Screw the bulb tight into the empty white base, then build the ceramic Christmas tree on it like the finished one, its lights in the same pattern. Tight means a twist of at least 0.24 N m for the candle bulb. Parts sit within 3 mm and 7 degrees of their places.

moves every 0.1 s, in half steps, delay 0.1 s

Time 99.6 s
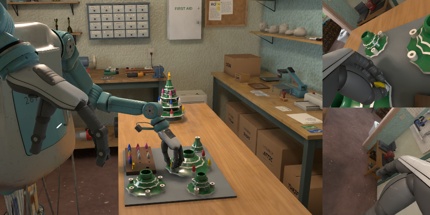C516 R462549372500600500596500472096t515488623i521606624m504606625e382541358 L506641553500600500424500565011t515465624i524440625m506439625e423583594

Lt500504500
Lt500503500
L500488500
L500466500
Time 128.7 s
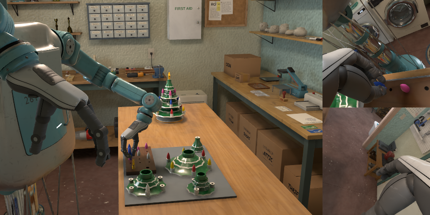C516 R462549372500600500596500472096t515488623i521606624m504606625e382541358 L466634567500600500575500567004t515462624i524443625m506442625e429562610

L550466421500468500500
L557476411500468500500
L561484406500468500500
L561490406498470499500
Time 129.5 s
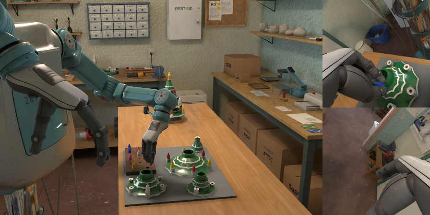C516 R462549372500600500596500472096t515488623i521606624m504606625e382541358 L489626532499600500538500592004t515462624i524444625m506442625e443576591

L534544445499472497500
L519546471501482498500m499507497
L506534490
hold
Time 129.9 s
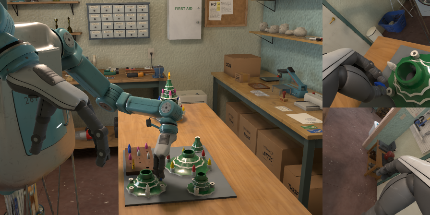C516 R462549372500600500596500472096t515488623i521606624m504606625e382541358 L497635519499600500519500598004t515462624i524444625m507442625e446581580

L499504502498500499500
hold
hold
hold
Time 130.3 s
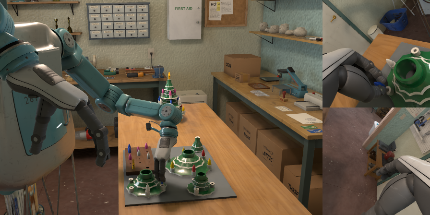C516 R462549372500600500596500472096t515488623i521606624m504606625e382541358 L497637519500600500519500598003t515461624i524444625m506442625e446582580

L500502500
L501506503
L501510503
L499512502
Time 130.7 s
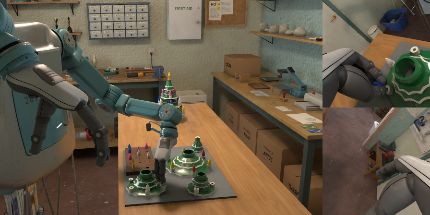C516 R462549372500600500596500472096t515488623i521606624m504606625e382541358 L497637519500600500519500598003t515461624i524444625m506442625e446582580

L498512499
L500512500
L500510500
L500510500
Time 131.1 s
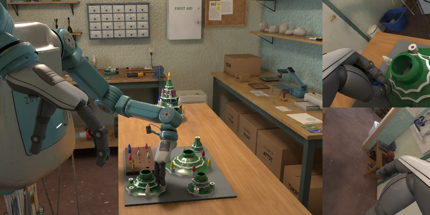C516 R462549372500600500596500472096t515488623i521606624m504606625e382541358 L497640519500600500519500598003t515461624i524444625m506442625e446583579

L500508500
hold
hold
Lt501490497i498505498m500506497
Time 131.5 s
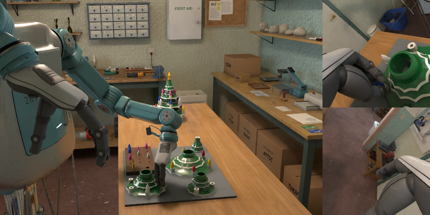C516 R462549372500600500596500472096t515488623i521606624m504606625e382541358 L497641519500600500519500598003t515461624i524444625m506442625e445583579

Lt501496499i499502499m500503499
Lt500501500i500499500m500499500
Lt500501500
Lt500501500i500498500m500498500
Lt500502500i500498500m500497500
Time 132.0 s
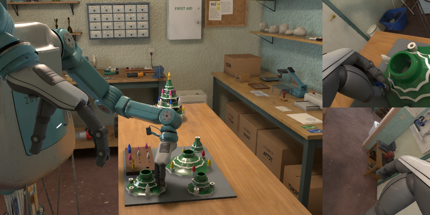C516 R462549372500600500596500472096t515488623i521606624m504606625e382541358 L497641519500600500519500598007t515463625i524443625m506441625e445583579

Lt500505500i500495500m500495500
Lt500507500i500494500m500494500
Lm500497500
Lt500503500
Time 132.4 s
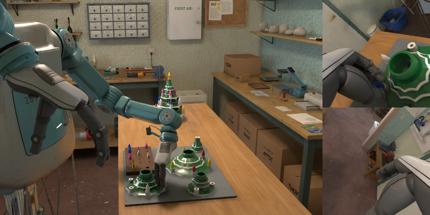C516 R462549372500600500596500472096t515488623i521606624m504606625e382541358 L497641519500600500519500598015t515468625i524438625m506436625e445583579

L500498500m500501500
L500482500
L499460502500498500500
L494450515500492500500
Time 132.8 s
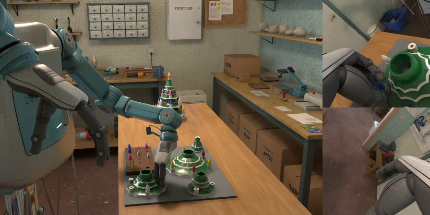C516 R462549372500600500596500472096t515488623i521606624m504606625e382541358 L497640519500600500519500598020t515471625i524436625m506435625e446583579

L484454532500484500500
L473466560500476500500
L460480585500472500500e430476579
L452490599499474502500e420466583
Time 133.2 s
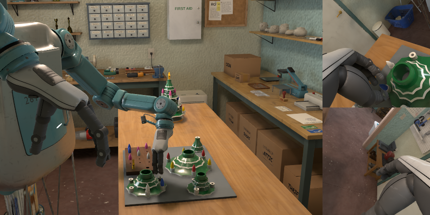C516 R462549372500600500596500472096t515488623i521606624m504606625e382541358 L494630526500600500508500600020t515471625i524436625m506436625e440579589

L450496603500476500500e419456579
L452500604500478500500e419450570
L450504603500480500500e420450557
L450506603501480503500e419454544
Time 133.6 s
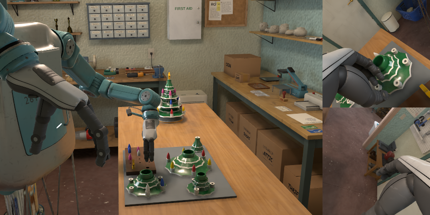C516 R462549372500600500596500472096t515488623i521606624m504606625e382541358 L484629548500600500489500599020t515471625i524436625m506436625e423571606

L450508603501480503500
L450510603502478501500
L450514603502478501500
L450514603502476501500
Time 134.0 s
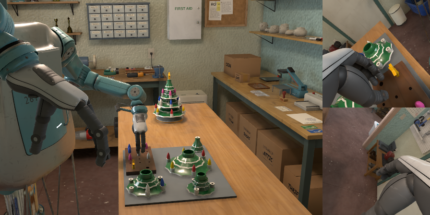C516 R462549372500600500596500472096t515488623i521606624m504606625e382541358 L473630569500600500474500597020t515471625i524436625m506436625e405563613

L451516601500474500500
L460518585500474500500
L469516563502478501500
L483510536502486501500
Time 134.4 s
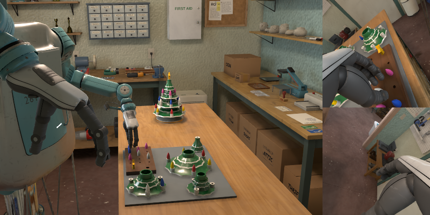C516 R462549372500600500596500472096t515488623i521606624m504606625e382541358 L463633590500600499457501590020t515471625i524436625m506436625e390561611

hold
L499502502
hold
hold
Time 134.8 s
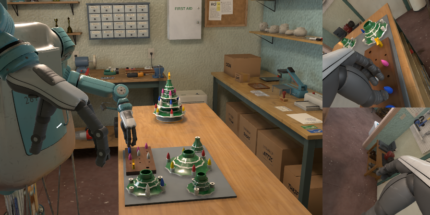C516 R462549372500600500596500472096t515488623i521606624m504606625e382541358 L461635595500600500451500587020t515471625i524436625m506436625e387561610

L500512500
L500528500
L503536499
L502534501t500498500i499501500m500502500
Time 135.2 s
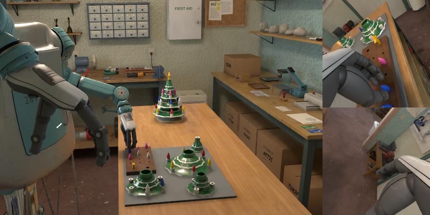C516 R462549372500600500596500472096t515488623i521606624m504606625e382541358 L461639595500600500451500587020t515471625i524436625m506436625e388563609

L500522500t500494500i499505500m500505500
hold
Lt500495500i500505500m500505500
L500500500t500495500i500505500m500505500
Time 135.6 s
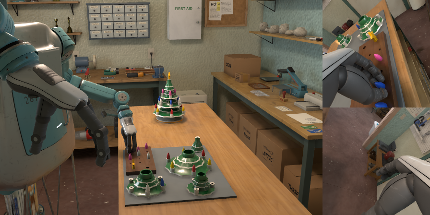C516 R462549372500600500596500472096t515488623i521606624m504606625e382541358 L461642595500600500451500587011t515466625i523440625m506440625e389565608

Lt500495500i500505500m500505500
Lt500499500i500501500m500501500
Lt501494497i499502498m500502498
Lt501489496i499505498m500504497
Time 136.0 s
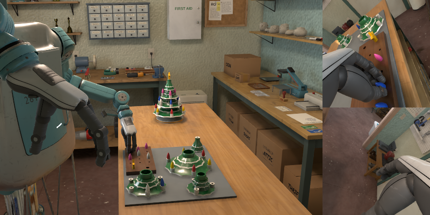C516 R462549372500600500596500472096t515488623i521606624m504606625e382541358 L461642595500600500451500587007t515464625i524442626m506443626e389565608

Lt501486495i499506498m500506497
Lt501488496
L500488500i499507498
L501470498
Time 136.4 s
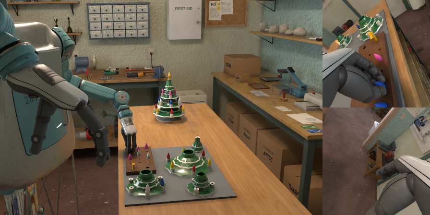C516 R462549372500600500596500472096t515488623i521606624m504606625e382541358 L461642595500600500451500587004t515462624i524442626m506443625e389565608

L500458489
L501452477
L506456448e485502494
L510462420e491512490
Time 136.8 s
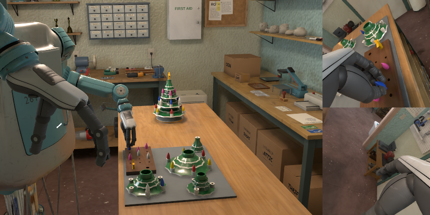C516 R462549372500600500596500472096t515488623i521606624m504606625e382541358 L461633591500600500451500587004t515462624i524443626m506443625e387562610

L513472397e503514493
L514480384e517516496
L514488378e527526492
L514496378e535536484
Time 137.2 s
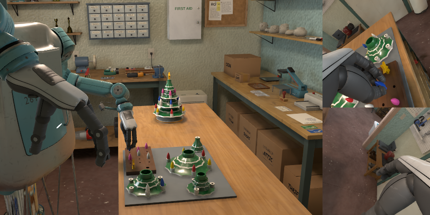C516 R462549372500600500596500472096t515488623i521606624m504606625e382541358 L464628569500600501451499587004t515462624i524443626m506443625e387564608

L514500378e546540483
L514504378e552550474
L514510378e549564455
L513514380e543572433
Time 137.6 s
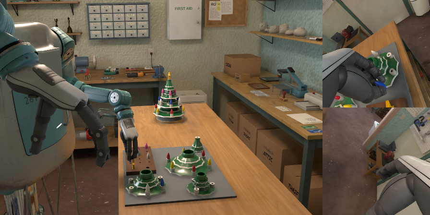C516 R462549372500600500596500472096t515488623i521606624m504606625e382541358 L467628543500600501451499587004t515462624i524443626m506443625e396573604

L511518385
L511524396
L508528425
L503530456t502489496i498507497
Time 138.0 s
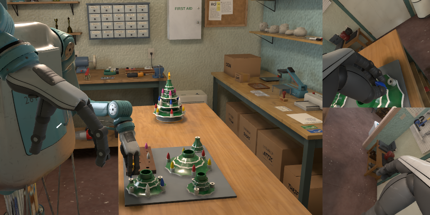C516 R462549372500600500596500472096t515488623i521606624m504606625e382541358 L470633519500600500451500587004t515462624i524443626m506443625e405588589

L502522479
L500510494
hold
hold
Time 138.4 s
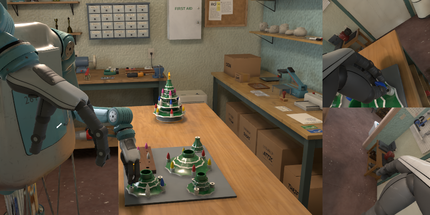C516 R462549372500600500596500472096t515488623i521606624m504606625e382541358 L470637515500600500451500587004t515462624i524443625m506443625e406591584

hold
hold
hold
L499498502
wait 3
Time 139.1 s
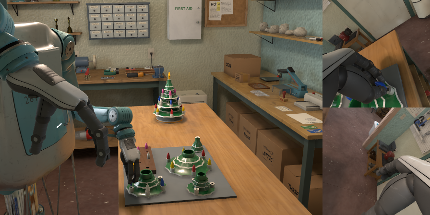C516 R462549372500600500596500472096t515488623i521606624m504606625e382541358 L470636516500600500451500587004t515462624i524443625m506443625e406591584

L502502501
L502506501
L502510501
L500512500
L500512500
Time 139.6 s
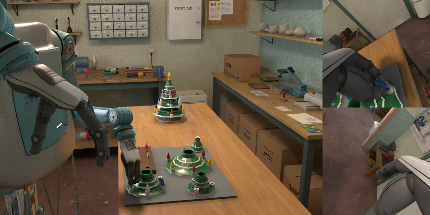C516 R462549372500600500596500472096t515488623i521606624m504606625e382541358 L470638516500600500451500587004t515462624i524443625m506443625e406591584

L500512500
L500512500
L500512500
L500510500
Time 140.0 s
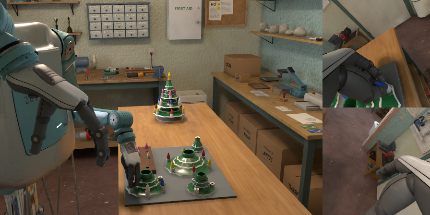C516 R462549372500600500596500472096t515488623i521606624m504606625e382541358 L470640516500600500451500587004t516462624i524443625m506443625e406591584

hold
hold
Lt501491497m500504498
Lt500496499i499503499m500502499
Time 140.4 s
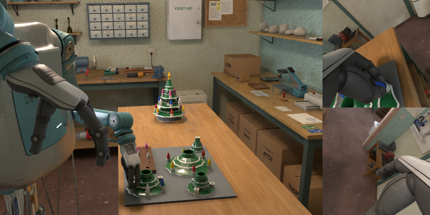C516 R462549372500600500596500472096t515488623i521606624m504606625e382541358 L470641516500600500451500587004t515462624i524443625m506444625e406591583

Lt500501500i500499500m500499500
Lt500501500
Lt500501500i500498500m500498500
Lt500502500i500498500m500497500
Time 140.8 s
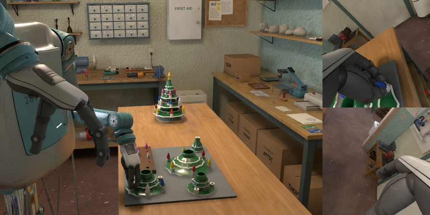C516 R462549372500600500596500472096t515488623i521606624m504606625e382541358 L470641516500600500451500587007t515464624i524441625m506442625e406591583

Lt500505500i500495500m500495500
Lt500506500i500495500m500494500
hold
Li500499500
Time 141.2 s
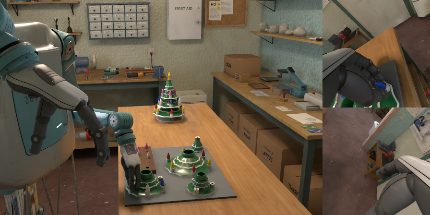C516 R462549372500600500596500472096t515488623i521606624m504606625e382541358 L470641516500600500451500587017t515469624i524436625m507437625e406591583

hold
L500482500
L500458500
L503450514500498500500
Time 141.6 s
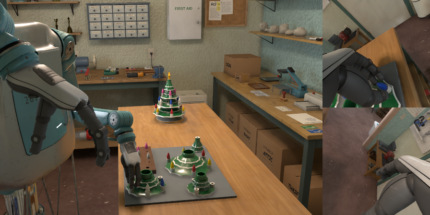C516 R462549372500600500596500472096t515488623i521606624m504606625e382541358 L470639516500600500451500587020t515470624i524436625m507435625e406591584

L506454533500494500500e500488522
L512468566499492502500e490476539
L518482597499492502500e486458559
L522494618500492500500e483446567
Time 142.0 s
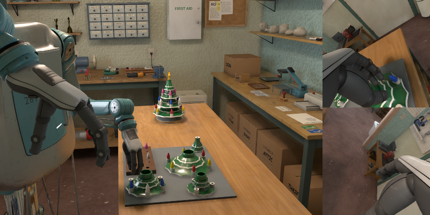C516 R462549372500600500596500472096t515488623i521606624m504606625e382541358 L472630526500600499447500585020t515470624i524436625m507435625e405588589

L525504627502492501500e481444561
L526510630502492501500e482448553
L526512630501492498500e485454541
L523516627501492498500e489464530
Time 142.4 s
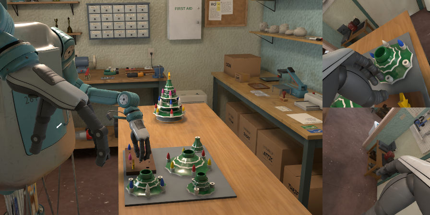C516 R462549372500600500596500472096t515488623i521606624m504606625e382541358 L477631553499600500443500582020t515470624i524436625m507435625e402576602

L523518622502490501500e496474520
L519516599502490501500
L514512571500492500500
L507506540
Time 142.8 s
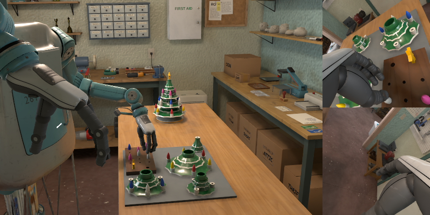C516 R462549372500600500596500472096t515488623i521606624m504606625e382541358 L482634576500600499437500578020t515470624i524436625m507435625e401570607

hold
L499500502
hold
hold
hold
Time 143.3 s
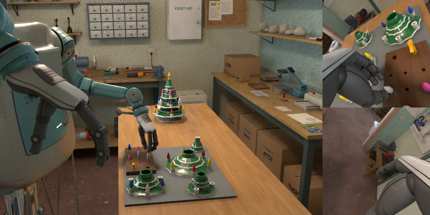C516 R462549372500600500596500472096t515488623i521606624m504606625e382541358 L482635579500600499437500577020t515470624i524436625m507435625e401570607

hold
L501502498
hold
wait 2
L498516499
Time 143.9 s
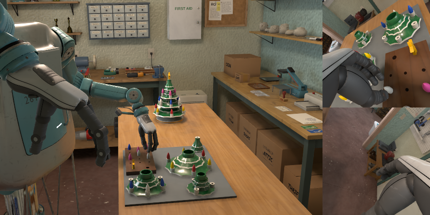C516 R462549372500600500596500472096t515488623i521606624m504606625e382541358 L482635579500600500437500577020t515470624i524436625m507435625e401570607

L498532499
L500536500
L502532501t500497500i500502500m500502500
L500520500t500495500i500505500m500504500
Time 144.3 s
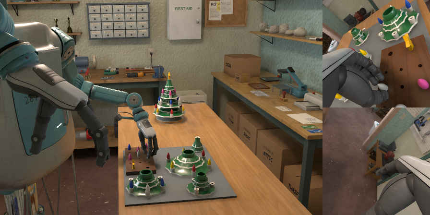C516 R462549372500600500596500472096t515488623i521606624m504606625e382541358 L482641579500600499437500577020t515470624i524436625m507435625e401572606

Lm500504500
Lt500496500i500505500m500504500
Lt500496500i500505500m500504500
Lt500496500i500505500m500504500
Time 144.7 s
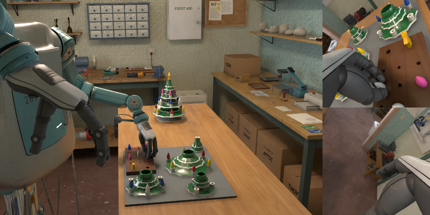C516 R462549372500600500596500472096t515488623i521606624m504606625e382541358 L482642579500600500437500577009t515465624i524442625m507440625e402573605

Lt500496500i500505500m500505500
Lt500497499i499502499m500501499
Lt501492497i498503498m500503498
Lt501488495i498505497m499504497
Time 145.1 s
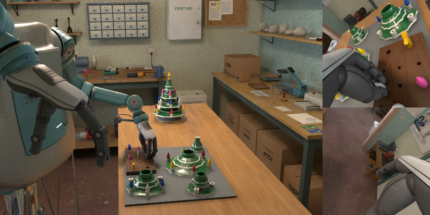C516 R462549372500600500596500472096t515488623i521606624m504606625e382541358 L482642579500600500436500577006t515464625i524444626m507442625e402573605

L500498500t501488496m499505498
L500484500i499507498m499506498
L501468498
L505460483
